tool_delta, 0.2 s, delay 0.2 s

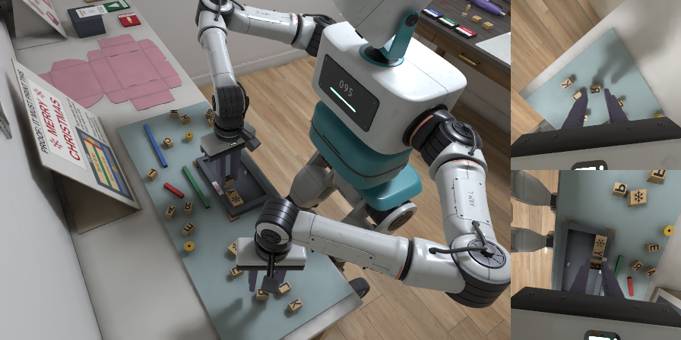R -24 750 618, 0 100 0, -83 0 -56, 27. L 70 762 327, 0 100 0, -100 0 -3, 40. Base. Camera 1626, 5 75 65, 100 -7 0

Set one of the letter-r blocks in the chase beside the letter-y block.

R503500504500500506496 L500500500 B500500500
